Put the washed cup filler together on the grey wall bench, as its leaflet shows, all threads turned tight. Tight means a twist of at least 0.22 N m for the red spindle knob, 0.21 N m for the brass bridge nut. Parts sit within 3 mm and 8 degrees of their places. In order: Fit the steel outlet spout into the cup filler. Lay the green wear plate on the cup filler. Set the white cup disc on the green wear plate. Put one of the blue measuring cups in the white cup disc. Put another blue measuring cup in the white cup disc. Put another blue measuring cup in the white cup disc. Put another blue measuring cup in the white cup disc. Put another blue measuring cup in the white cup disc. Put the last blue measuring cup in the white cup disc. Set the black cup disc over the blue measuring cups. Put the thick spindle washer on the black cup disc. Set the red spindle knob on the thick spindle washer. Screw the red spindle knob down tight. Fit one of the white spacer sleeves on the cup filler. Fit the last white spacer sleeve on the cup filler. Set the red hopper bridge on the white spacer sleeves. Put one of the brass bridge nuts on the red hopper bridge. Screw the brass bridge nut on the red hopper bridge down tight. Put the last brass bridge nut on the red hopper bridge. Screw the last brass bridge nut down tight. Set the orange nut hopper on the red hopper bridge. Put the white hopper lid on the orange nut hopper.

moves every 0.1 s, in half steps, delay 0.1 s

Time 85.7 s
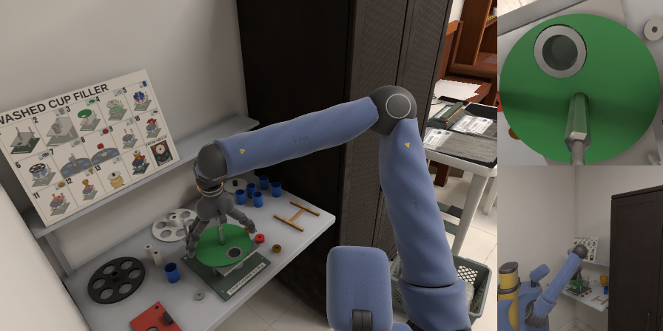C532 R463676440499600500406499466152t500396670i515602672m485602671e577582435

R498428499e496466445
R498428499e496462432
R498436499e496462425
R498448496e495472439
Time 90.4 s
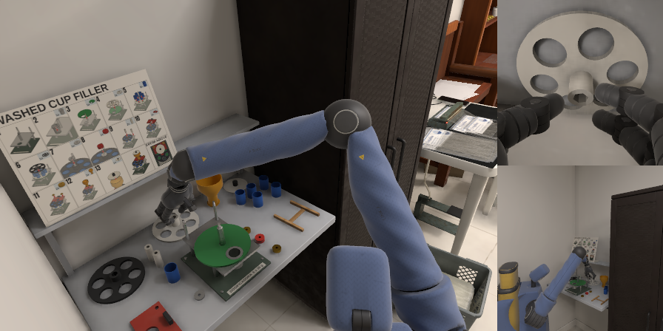C532 R417688485468588534428500430032t500472676i515526677m485526677e551591439

R492524507e488512509
R491528508m500501500
R491526506
R492520504
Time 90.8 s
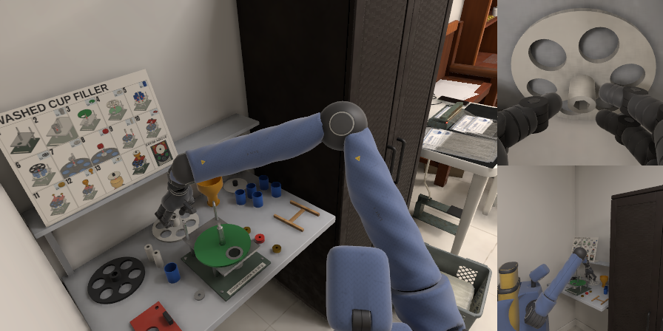C532 R415694487468589533428500431036t500470677i515529678m485528678e549594441

R496512502
hold
R500498497
hold
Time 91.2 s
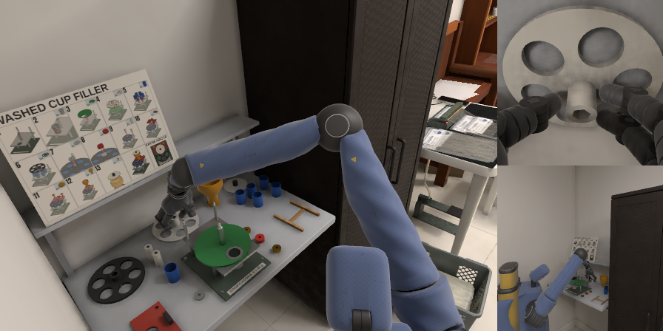C532 R414697488468588534428500430037t500470677i515529678m485529678e548595441

hold
Rt500505500i500495500m500495500
hold
Rt500505500m500495500
Rt500505500i500495500m500495500
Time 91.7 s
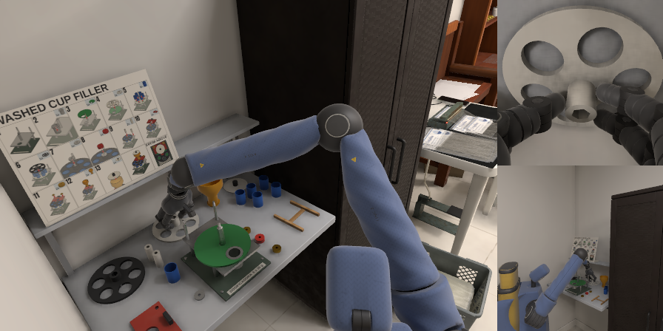C532 R414697488468588534428500430028t500474677i515524678m485524678e548595441

Rt500505500i500495500m500495500
Rt500501500m500495500
Rt500499500i500495500m500500499
Ri500495500m500500499
Ri500495500
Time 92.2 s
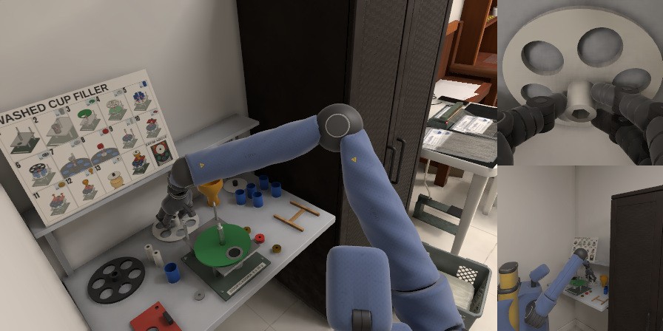C532 R414696488468588534428500430023t500475677i515519678m485522678e548594441

Rt500509497i500496498m500493498
Rt500515495i500492497m500489497
Rt500511496i500495497m500492498
R504488495t500512496i500493497m500492498
R511472486t500514495i500491496m500490497
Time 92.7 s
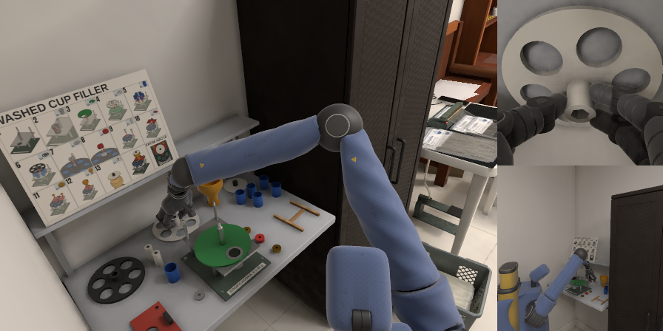C532 R414696488468589533428500430020t500477676i515518678m485521678e548594441

R520450480500498500500t500514495i500490496m500488496
R524432478497496500500t500515495i500489496m500487496e535472479
R528416479497496500500t500517493i500487495m500485495
R532400477498494499500t500519492i500485494m500484494
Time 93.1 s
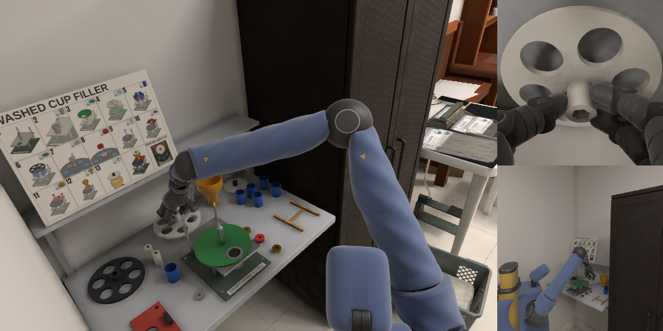C532 R419685484467589532429499429020t500478676i515519678m485521678e556588437

R537392470497494498500m500483494e545462463
R542390467497494498500e548460456
R551396455500494497500e555460456
R561408445500494497500e565464459
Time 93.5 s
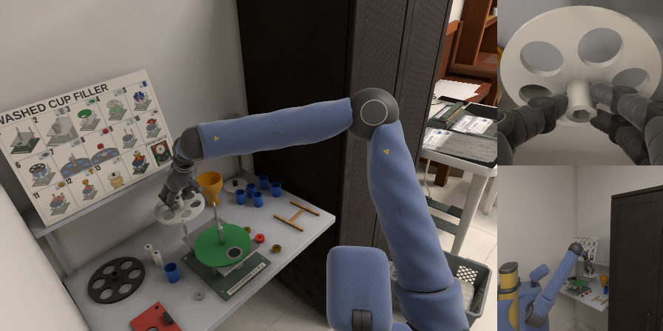C532 R428662477466589529433499426019t500478676i515519678m485521678e569579427

R567422433498492499500e576466462
R576442424498492499500e585472466
R579460417498492499500e590478470
R580478415501492498500e590494492
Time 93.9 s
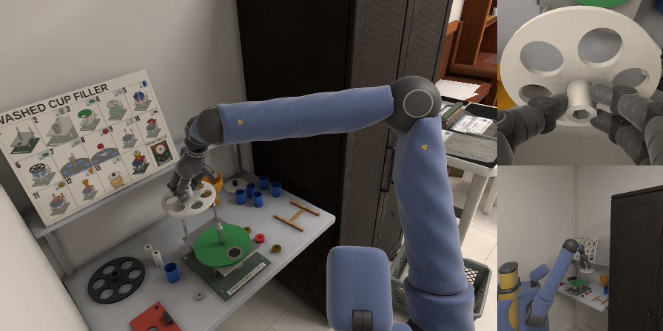C532 R444647462465590527437499422019t500478676i515519678m485521678e588572419

R575488419501492498500e584508515
R565498429500492500500e573512519
R552508439500492500500e558520533
R543516449500492500500e545522536
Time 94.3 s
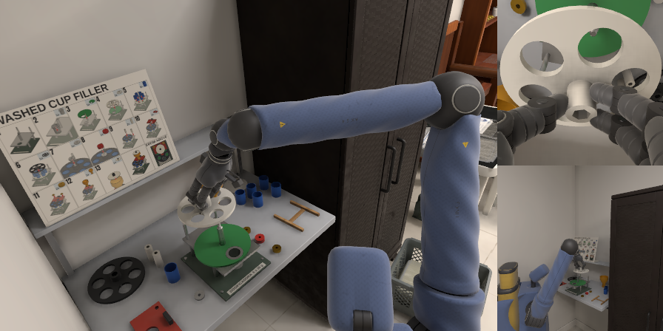C532 R459645446462589526442499418019t500478676i515519678m485521678e605575423

R529524467501494498500e531516525
R513528482501496498500e514512518
R502522491500498500500e505508514
hold
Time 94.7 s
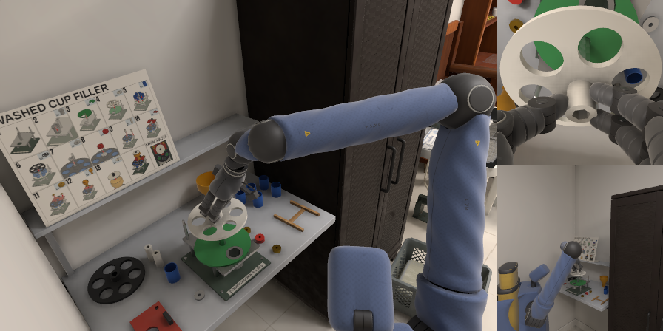C532 R465651440461588526445500416019t500478676i515519678m485521678e609577427

R500498497
hold
hold
R498500499497498500500
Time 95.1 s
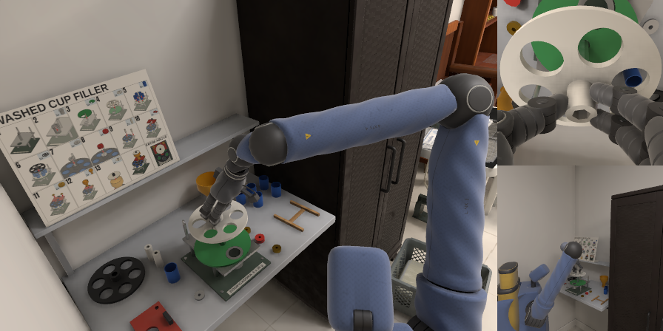C532 R465652440461588526445500416019t500478676i515519678m485521678e609577427

R501506498495496504500
R501508498495496504500
R501508498
R498508496
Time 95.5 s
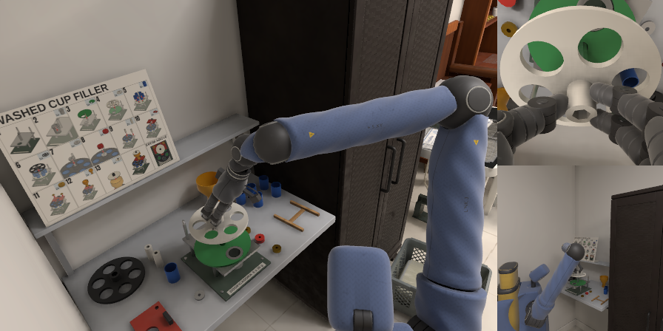C532 R465653440459588522447496415019t500478676i515519678m485521678e611580431

R498510496
R500510497
R498510499
R498508499
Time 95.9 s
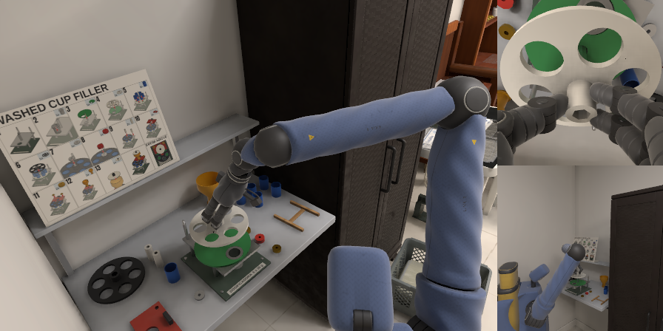C532 R465656440459588522447496415019t500478676i515519678m485521678e611580432

R500508497
R500508497
R500510497
R498510496t500518493m500482493
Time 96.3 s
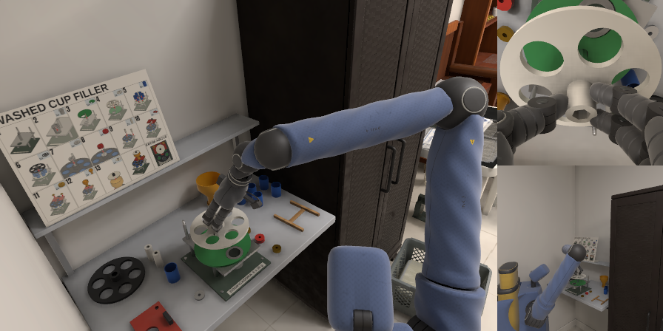C532 R465659440459588522447496415019t500478676i515519678m485521678e611581433

R498508496
R500508497
R500508497
R498508499
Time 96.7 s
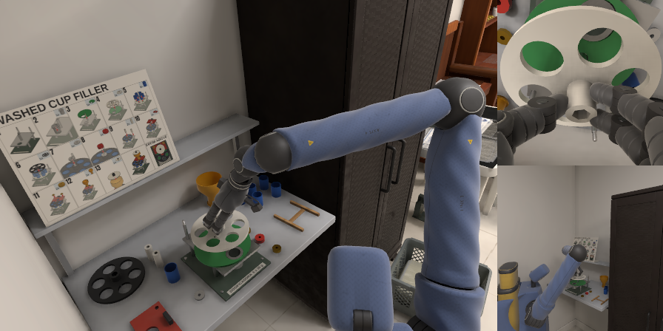C532 R465661440459588522447496415019t500478676i515519678m485521678e610582434

R498508499e502502501
R500510497
R498510496
R498508499
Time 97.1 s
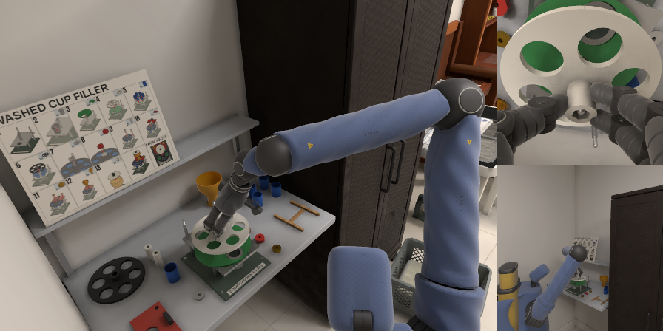C532 R465664440459588522447496415019t500478676i515519678m485521678e610582435

R500508497
R500508497
R498508496
R500510497
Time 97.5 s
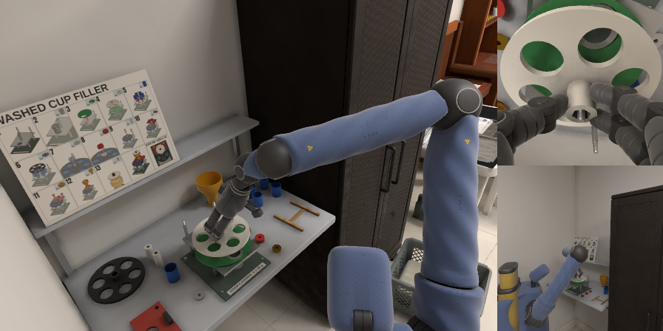C532 R465666440459588522447496415019t500478676i515519678m485521678e610583436

R500510497
R498508499
R497508498
R500508497
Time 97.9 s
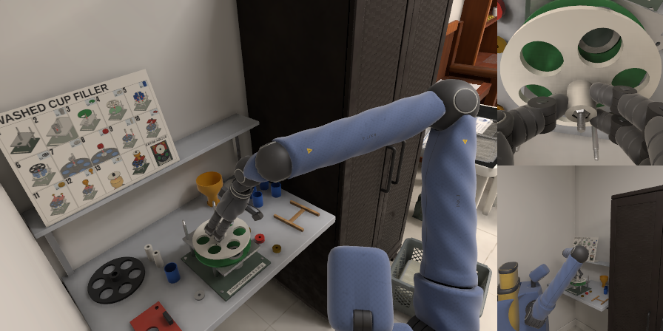C532 R465669440459588522447496415019t500478676i515519678m485521678e609584437

R500510497
R500508497
R498508496
R498508496e500502503
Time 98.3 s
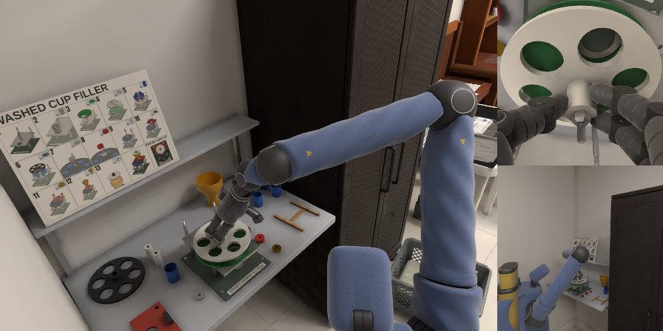C532 R465671440459588522447496415019t500478676i515518678m485521678e609584438

R498510499e502502504
R500510497e501504506
R500510497e501506508
R500508497t500517494i500484494e500506507
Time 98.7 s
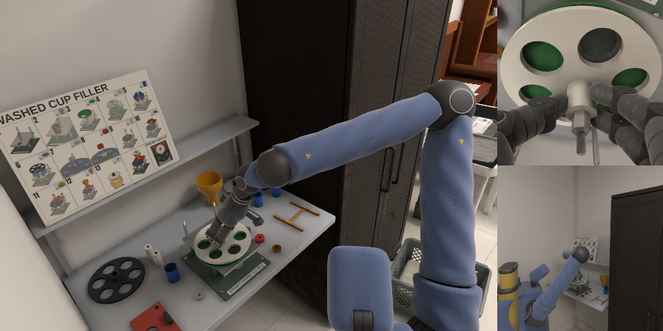C532 R465674440459588522447497415019t500478676i515518678m485521678e608585439

R500508497e500504507
R500508497e500504507
R500498497
hold
R498498499
hold
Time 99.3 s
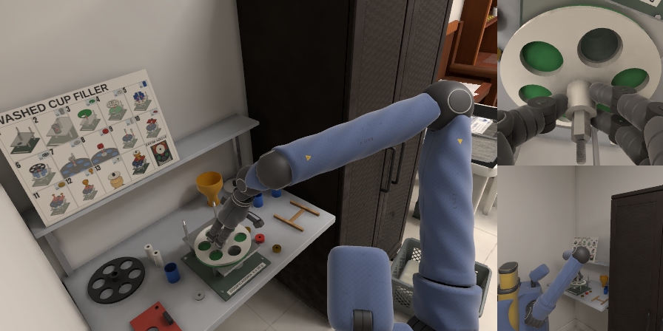C532 R465675440459588522447497415019t500478676i515518678m485521678e608585439

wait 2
R498498496500498500500t500516494i500486494m500483493
Rt500507498i500494498m500492498
R498498499t500499500i500501500m500501500
R498494499500502500500t500498500i500502500m500502500
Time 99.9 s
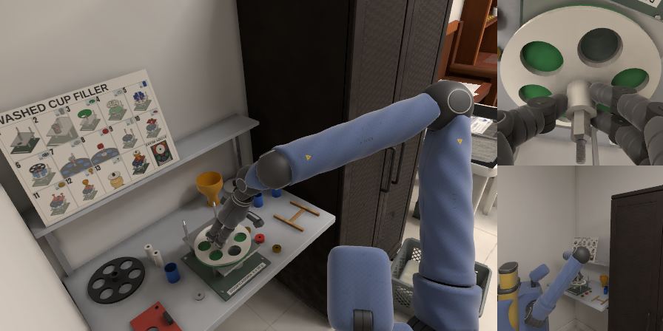C532 R465674440459588522448497415021t500477677i515518678m485522678e608585440

R498482499496510502500t500497500i500503500m500503500
R498468499490520503500t500497500i500504500m500503500
R496464505482534504500t500491500i500512500m500509500
R493466512476546505500e492502504
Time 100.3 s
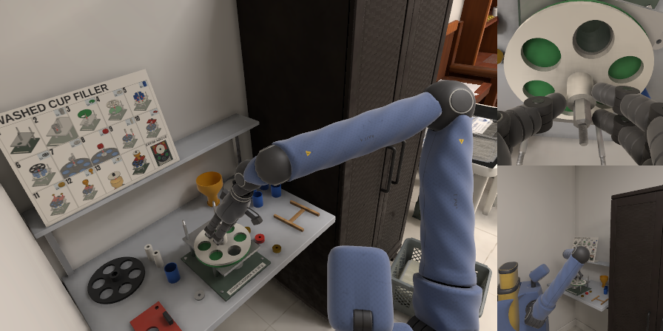C532 R465669440460589521436489424031t500472677i515524678m485526678e608585439

R489462534472556504500e485502506
R490456557469564505500e480506510
R503462587473560500500e485510514
R519474609478548496500e491510516
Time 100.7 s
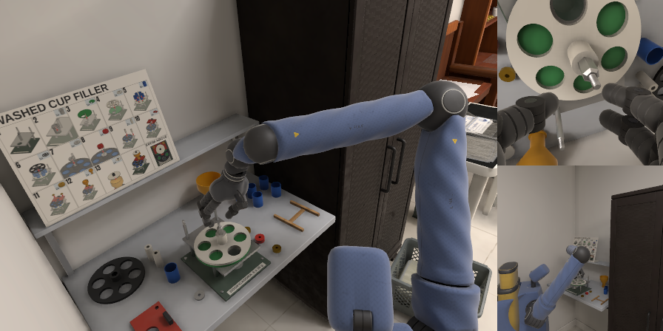C532 R465661453466593517411474464044t500466677i515532678m485532678e604586441

R531488613485534494500e498510516
R539500616490526493500e498512516
R543510614494520491500e496512515
R545516613497516490500e494510515
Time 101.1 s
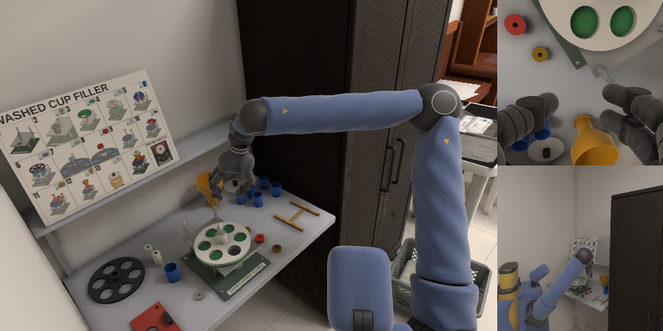C532 R473661479474596513404476487044t500466677i515532678m485532678e604588445

R545520611497512490500e488510516
R546524609498510489500
R543528609498510489500
R542532608498510489500e468510513
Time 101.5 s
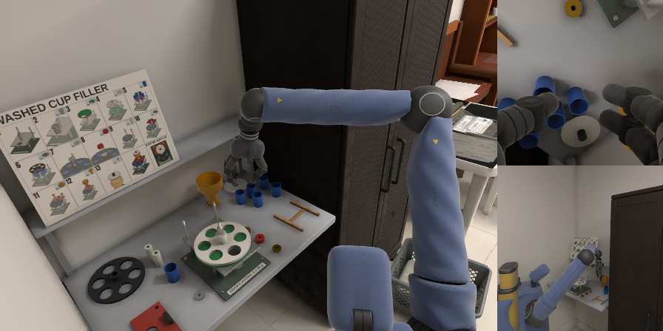C532 R484666504482598511402482496044t500466677i515532678m485532678e600591449

R543534607500510487500e456496495
R544532602501508488500e451498499
R536532592501508488500e450510513
R534534582500508487500
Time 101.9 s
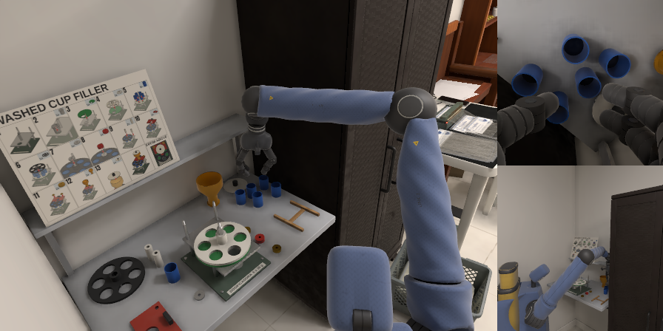C532 R493674526491599510401490504044t500466677i515532678m485532678e591592450

R526538566500508487500
R515540546500508487500
R508536523500506490500
R501532506500502493500
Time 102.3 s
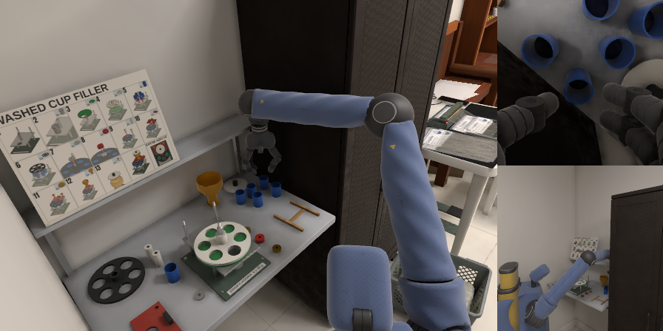C532 R497683538499600508401498510044t500466677i515532678m485532678e581596454

R500518500
R498504499
hold
hold
hold
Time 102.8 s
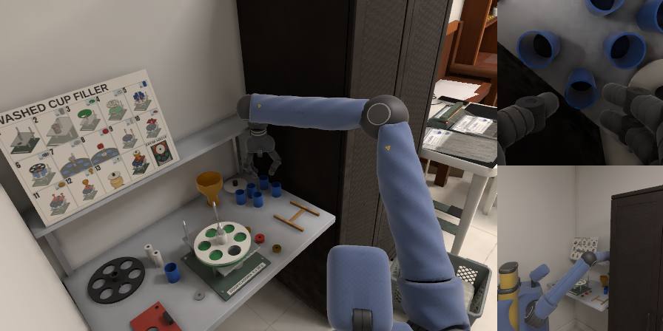C532 R498686538501600508401500510044t500466677i515532678m485532678e580597455

R500508497
R501518496
R500526497
R500526497
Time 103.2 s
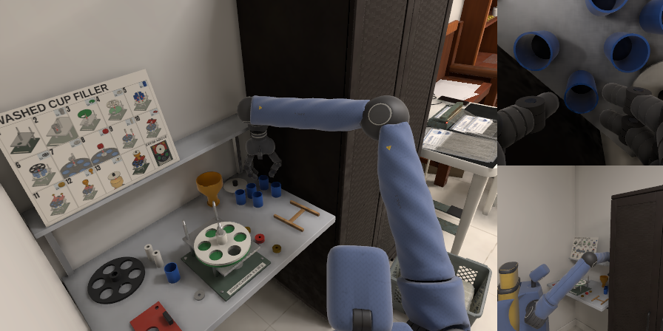C532 R498689538501600508401500510044t500466677i515532678m485532678e581598456

R500522497e504510511
R498514499
hold
R500500497
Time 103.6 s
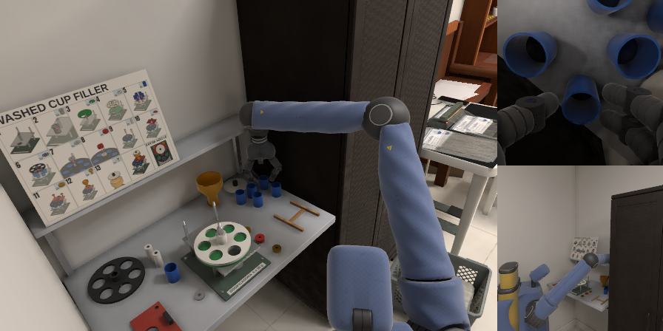C532 R498693538501600508401500510044t500466677i515532678m485532678e582599458

hold
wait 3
Rt500505500i500495500m500495500
hold
Rt500505500i500495500m500495500
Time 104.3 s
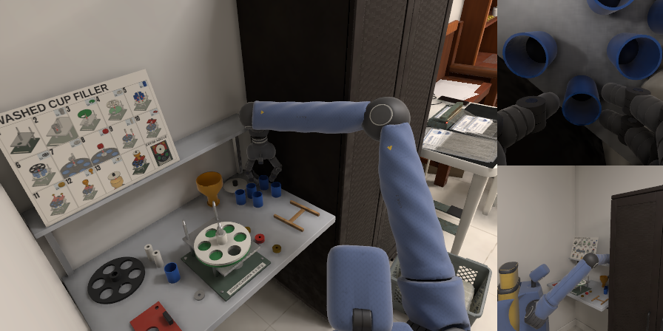C532 R498693538501600508401500510037t500470677i515529678m485529678e582599458

Rt500505500i500495500m500495500
Rt500505500i500495500m500495500
Rt500499500i500495500m500499500
Rt500503499i500498499m500497499
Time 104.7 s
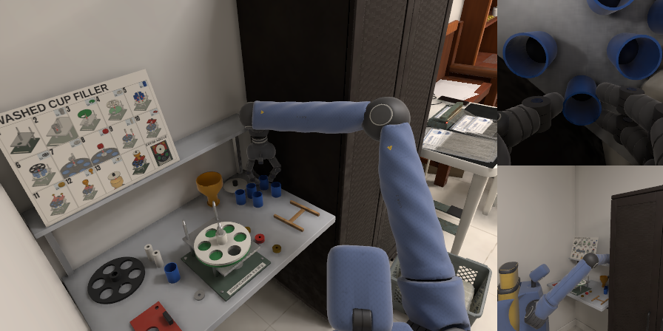C532 R498693538501600508401500510032t500472677i515525679m485527679e582599458

Rt500509497i500495498m500493498
Rt500515495i500493497m500490497
Rt500511497i500494498m500492498
R498486496i500493498
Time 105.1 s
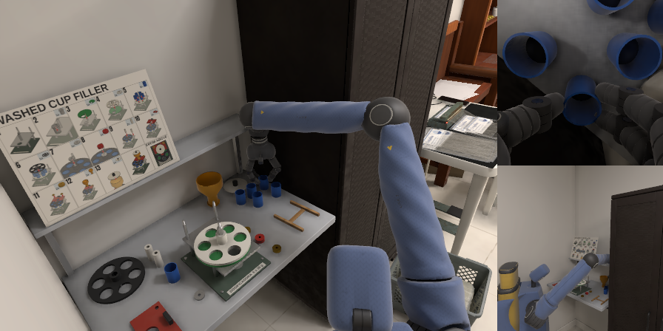C532 R498694538501600508401500510030t500473676i515525678m485526678e582599458

R497468490503498500500m500491497
R497448478503496500500
R495436456501492498500
R489434434501488498500e499460454
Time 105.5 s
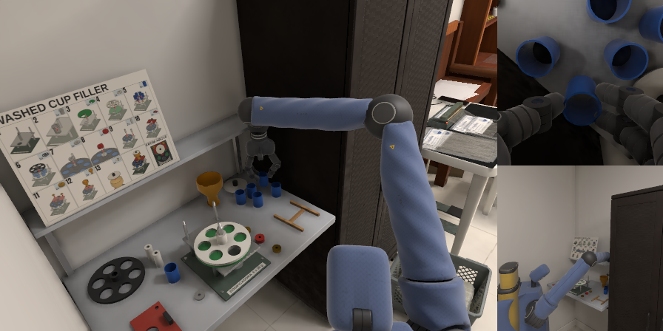C532 R497684533501600510400500507030t500473676i515524678m485526678e583594452

R481436411500488497500
R473440398498488499500
R468450392498488499500t500511497i500492498
R463458388498486499500t500513496i500491497m500490497e508470459
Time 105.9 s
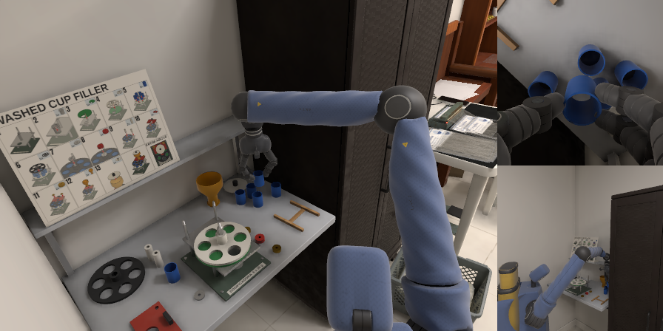C532 R492671512501599510400501497030t500473676i515524678m485526678e585585441

R459464385497486500500t500514495i500490497m500489497e504472461
R455470382497488500500e502476464
R454474381497488500500e495468446
R453478383497486500500m500488497e491470446
